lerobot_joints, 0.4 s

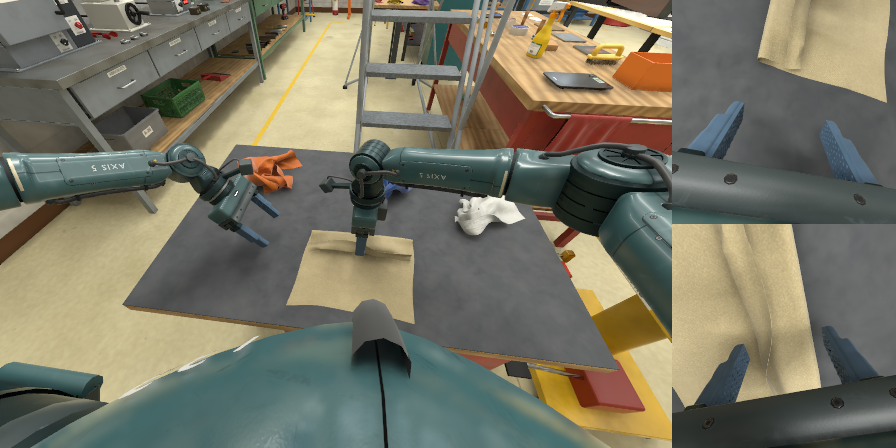R joints 84 11 -101 79 -93 76 -21, 480 -3 838, 0 1 -100, 100 0 0, 76. L joints 86 60 -108 95 -55 51 -74, 461 213 862, 1 -61 -79, -100 -1 -1, 79. Torso joints 380. Base. Head 7 49. Camera 107 10 1305, 65 8 -75, 13 -99 0
{"right_j1.pos": 83.6, "right_j2.pos": 11.0, "right_j3.pos": -101.2, "right_j4.pos": 78.5, "right_j5.pos": -93.5, "right_j6.pos": 76.3, "right_j7.pos": -21.3, "right_grip.pos": 69, "left_j1.pos": 86.0, "left_j2.pos": 59.9, "left_j3.pos": -108.1, "left_j4.pos": 94.7, "left_j5.pos": -55.2, "left_j6.pos": 51.2, "left_j7.pos": -74.2, "left_grip.pos": 72, "t1.pos": 380.3, "forward.pos": 0.0, "left.pos": 0.0, "turn_left.pos": 0.0, "pan.pos": 7.2, "tilt.pos": 48.9}

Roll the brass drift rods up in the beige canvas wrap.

{"right_j1.pos": 82.0, "right_j2.pos": 10.5, "right_j3.pos": -102.1, "right_j4.pos": 77.2, "right_j5.pos": -94.5, "right_j6.pos": 74.8, "right_j7.pos": -21.7, "right_grip.pos": 69, "left_j1.pos": 86.0, "left_j2.pos": 59.9, "left_j3.pos": -108.1, "left_j4.pos": 94.7, "left_j5.pos": -55.2, "left_j6.pos": 51.1, "left_j7.pos": -74.1, "left_grip.pos": 72, "t1.pos": 380.3, "forward.pos": -0.2, "left.pos": -0.1, "turn_left.pos": 0.0, "pan.pos": 7.2, "tilt.pos": 48.9}
